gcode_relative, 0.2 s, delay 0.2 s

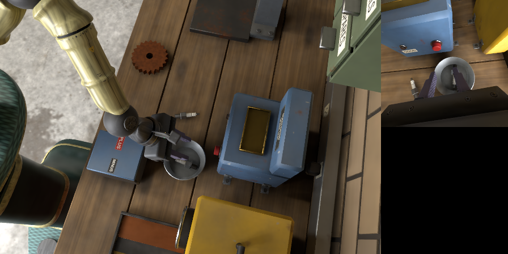R 110 -562 91, 7 -60 -80, -99 -11 -1, 40. Camera -105 -644 938, 31 9 -95, 24 -97 -2

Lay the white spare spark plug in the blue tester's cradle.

G91 G1 X34.8 Y21.9 Z-4.5 A-4.0 B-0.9 C5.3 S48.7
